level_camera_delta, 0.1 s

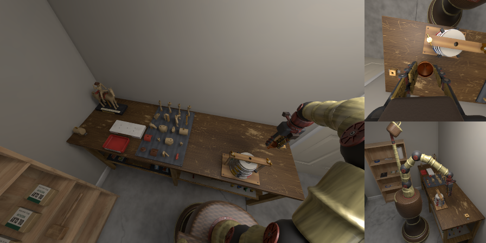R 526 674 360, 1 100 1, -100 1 5, 45. Base. Head 16 52. Camera 1767, 0 79 61, 100 0 0

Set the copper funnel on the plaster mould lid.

R440501472499500501489 B500500500
